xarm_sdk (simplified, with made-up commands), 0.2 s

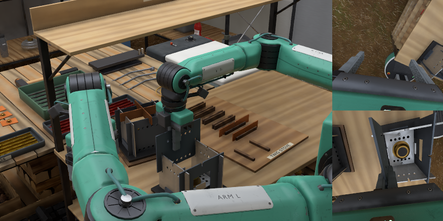R 570 51 146, 0 0 -100, -96 29 0, 3. L 579 349 225, 0 0 -100, 0 -100 0, 110. Base. Camera -44 914 820, 53 -71 -47, -81 -59 -2
right.set_servo_cartesian([570.3, 50.8, 145.6, 180.0, 0.2, -106.6])
right.set_gripper_position(22)
left.set_servo_cartesian([579.3, 348.9, 225.4, 179.8, 0.1, 0.1])
left.set_gripper_position(850)
base.move(0.0, 0.0, 0.0)

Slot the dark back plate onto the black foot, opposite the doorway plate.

right.set_servo_cartesian([570.2, 50.9, 133.7, 180.0, 0.1, -106.6])
right.set_gripper_position(0)
left.set_servo_cartesian([579.2, 348.9, 225.5, 179.8, 0.1, 0.1])
base.move(0.0, 0.1, 0.0)
